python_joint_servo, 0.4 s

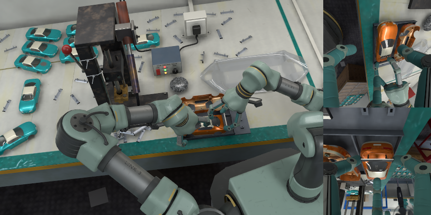R joints 52 25 -49 107 -147 108 73, 494 -23 60, 12 49 -86, -74 63 25, 60, tips 0 -41 146, 35 21 147, -28 16 145. L joints 120 38 -125 130 -116 53 96, 446 107 140, 29 -30 -91, 93 29 20, 87, tips 0 52 147, 45 -26 146, -45 -26 146. Torso joints 261. Base. Camera -247 322 1192, 61 -11 -79, -32 -94 -11
right.servo_j([0.915, 0.428, -0.850, 1.866, -2.573, 1.891, 1.270])
right.gripper.move(0.060)
right.move_thumb(0.000, -0.041, 0.146)
right.move_index(0.035, 0.021, 0.147)
right.move_middle(-0.028, 0.016, 0.145)
left.servo_j([2.088, 0.670, -2.181, 2.266, -2.020, 0.923, 1.668])
left.gripper.move(0.087)
left.move_thumb(0.000, 0.052, 0.147)
left.move_index(0.045, -0.026, 0.146)
left.move_middle(-0.045, -0.026, 0.146)
torso.move(0.261)
base.move(0.000, 0.000, 0.000)

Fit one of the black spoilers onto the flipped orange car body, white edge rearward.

right.gripper.move(0.062)
right.move_thumb(0.000, -0.042, 0.146)
right.move_index(0.036, 0.022, 0.147)
right.move_middle(-0.029, 0.017, 0.145)
left.gripper.move(0.088)
left.move_middle(-0.044, -0.025, 0.146)
